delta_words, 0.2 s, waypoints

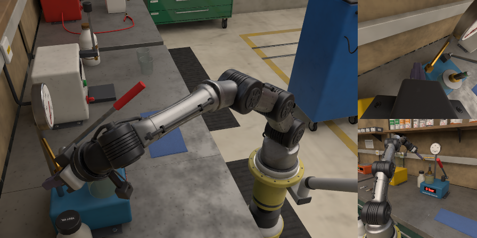R -255 497 439, -70 66 27, 36 -1 93, 0. Camera 781, 0 61 79, 100 0 0

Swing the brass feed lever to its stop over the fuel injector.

R away 1 tipaway 0 open 1
